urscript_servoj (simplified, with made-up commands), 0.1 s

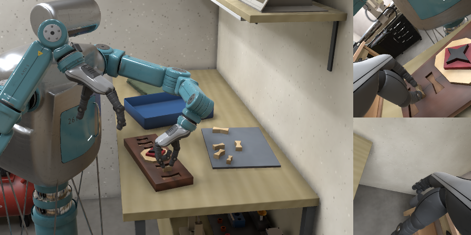R joints 98 60 -34 114 79 -115 42, 461 -329 1155, 0 0 -100, 100 0 0, 96, tips 15 -12 123, 21 106 124, 4 106 125. L joints 89 14 -78 72 111 -86 -77, 480 4 875, 0 0 -100, 69 72 0, 4, tips 15 -33 124, 16 -61 125, 6 -43 74. Torso joints 221. Base. Camera 1051 -1197 1588, -38 84 -38, 91 41 1
right: servoj([1.7160, 1.0395, -0.5848, 1.9841, 1.3808, -2.0155, 0.7297])
right: rq_move(0)
right: set_thumb([0.015, -0.012, 0.123])
right: set_index([0.021, 0.106, 0.124])
right: set_middle([0.004, 0.106, 0.125])
left: servoj([1.5499, 0.2405, -1.3652, 1.2529, 1.9455, -1.4977, -1.3511])
left: rq_move(243)
left: set_thumb([0.015, -0.033, 0.124])
left: set_index([0.016, -0.061, 0.125])
left: set_middle([0.006, -0.043, 0.074])
set_torso([0.221])
set_base([0.000, 0.000, 0.0000])

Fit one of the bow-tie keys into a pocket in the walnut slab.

right: servoj([1.7164, 1.0372, -0.5871, 1.9781, 1.3772, -2.0142, 0.7255])
left: servoj([1.5256, 0.2380, -1.3761, 1.2401, 1.9292, -1.4871, -1.3692])
left: rq_move(255)
left: set_thumb([0.016, -0.040, 0.122])
left: set_index([0.017, -0.052, 0.123])
left: set_middle([0.006, -0.043, 0.071])
